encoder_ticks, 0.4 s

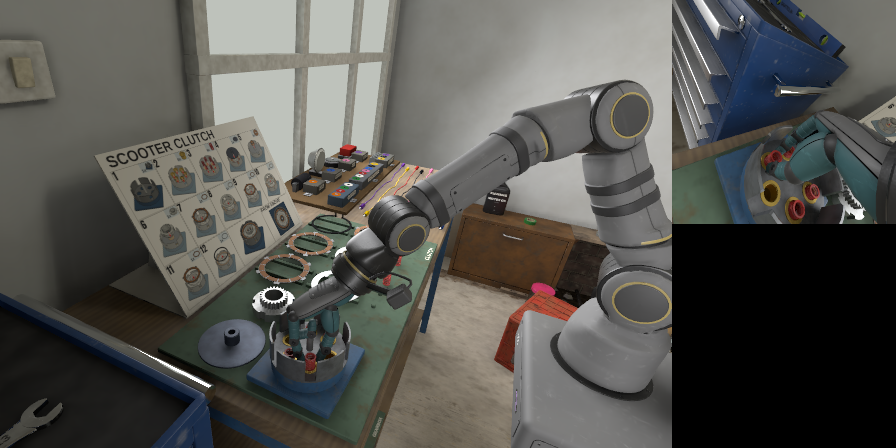R joints 11 24 47 107 -24 18 21, 468 283 885, -8 17 -98, 87 49 1, 6, tips 12 25 105, 13 50 106, 6 37 54. Torso joints 455. Base. Camera 303 620 1279, 35 -82 -45, -90 -42 7
2178,2322,2583,3269,1780,2257,2291,6,12,25,105,13,50,106,6,37,54,455,0,0,2048

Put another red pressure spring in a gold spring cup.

2179,2322,2585,3269,1782,2258,2290,9,12,23,105,12,53,106,6,36,55,455,0,0,2048
